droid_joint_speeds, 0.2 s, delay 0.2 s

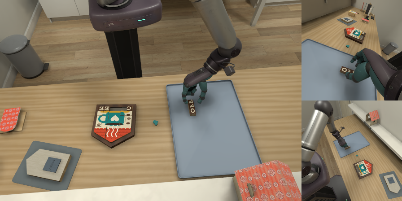R joints -33 66 22 89 120 -73 17, 441 232 66, 36 -7 -93, -16 -99 1, 22, tips 15 21 124, 15 73 125, 6 43 75, -10 40 66, -22 39 59. Torso joints 813. Base. Camera 856 9 750, -55 7 -83, 19 98 -4

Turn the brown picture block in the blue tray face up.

[-0.08, -0.18, -0.25, 0.60, -1.22, 0.53, -0.09, 0.78, 0.000, -0.009, -0.001, 0.000, 0.000, 0.000, 0.000, 0.000, 0.000, 0.000, 0.000, 0.000, 0.002, -0.002, 0.005, 0.000, 0.000, 0.000, 0.00]
